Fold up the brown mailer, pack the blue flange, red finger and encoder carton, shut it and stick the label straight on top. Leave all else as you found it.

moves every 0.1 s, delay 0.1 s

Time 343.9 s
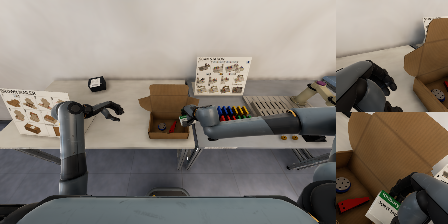C551 R523638343498600507479493598050t517512623i526578625m506578624r485577621e608558287 L432628341557582494490500401032t517477624i526429624m506429625r485429621e422627241 E500551

R448510508497513499500e449521536
R457515507498510500500e454520526
R469521506498507500500
R483527505499504500500
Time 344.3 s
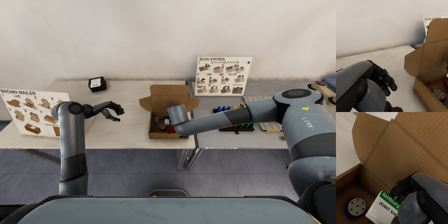C551 R502644346500600501497499600050t517512623i526578625m506578624r485577621e587567302 L432628341557582494490500401032t517477624i526429624m506429625r485429621e422627241 E500551

R494531504500502500500
R500529502
R500524501e495511498
R500518500e495507499
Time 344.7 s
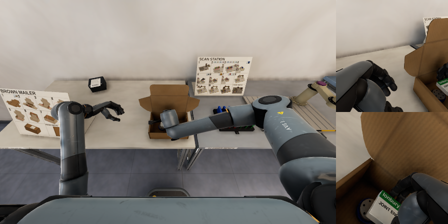C551 R497656348501600500502500600050t517512623i526578625m506578624r485577621e579576304 L432628341557582494490500401032t517477624i526429624m506429625r485429621e422627241 E500551

R500514500
R500510500
R500506500 L500500500
R500503499
